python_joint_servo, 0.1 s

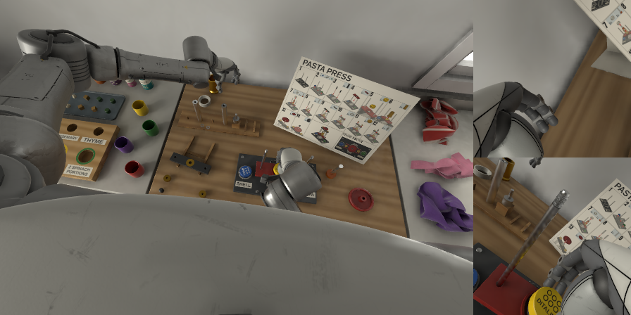R joints -12 13 -46 126 -24 -82 42, 387 -110 919, 0 -1 -100, 100 0 0, 41, tips 14 22 134, 26 78 135, 7 79 135, -11 46 60. L joints 61 45 -88 88 47 -31 42, 712 138 952, 0 0 -100, -81 59 0, 61, tips 12 -12 134, 26 -90 135, 7 -90 135, -11 -43 72. Torso joints 907. Base. Head 9 66. Camera 114 10 1583, 40 6 -91, 15 -99 0
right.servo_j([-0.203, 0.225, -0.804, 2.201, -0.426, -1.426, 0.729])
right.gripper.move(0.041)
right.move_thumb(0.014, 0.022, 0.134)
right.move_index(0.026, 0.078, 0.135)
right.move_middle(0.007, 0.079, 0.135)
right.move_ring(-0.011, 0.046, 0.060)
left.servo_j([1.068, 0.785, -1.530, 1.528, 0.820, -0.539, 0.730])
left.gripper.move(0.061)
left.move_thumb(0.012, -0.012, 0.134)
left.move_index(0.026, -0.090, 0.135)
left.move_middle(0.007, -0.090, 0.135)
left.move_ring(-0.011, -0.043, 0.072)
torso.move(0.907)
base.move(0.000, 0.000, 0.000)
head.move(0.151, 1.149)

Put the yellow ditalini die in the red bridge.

right.gripper.move(0.026)
right.move_thumb(0.014, 0.043, 0.129)
right.move_index(0.025, 0.067, 0.133)
right.move_middle(0.006, 0.069, 0.132)
left.servo_j([1.028, 0.753, -1.472, 1.431, 0.765, -0.586, 0.835])
left.move_thumb(0.013, -0.012, 0.134)
left.move_index(0.026, -0.089, 0.135)
left.move_middle(0.007, -0.090, 0.136)
